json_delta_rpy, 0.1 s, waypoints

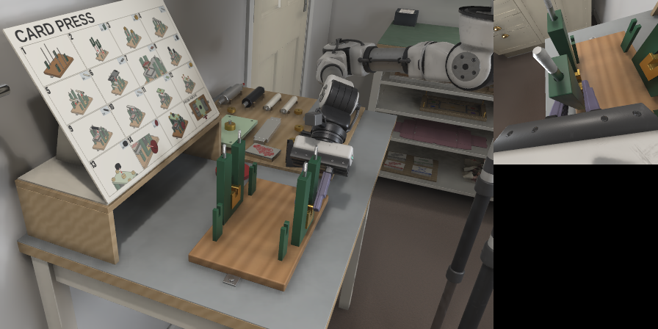R 499 372 73, 2 75 -66, 100 -2 0, 25. Base. Camera 357 1095 550, 30 -82 -48, -93 -37 4

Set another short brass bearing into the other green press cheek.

{"arm": {"position": {"x": 0.4, "y": -0.2, "z": -4.0}, "rotation": {"roll": -0.4, "pitch": 0.1, "yaw": 0.0}, "grip": 0.29}, "base": {"forward": -0.1, "left": -0.1, "turn_left": 0.0}}
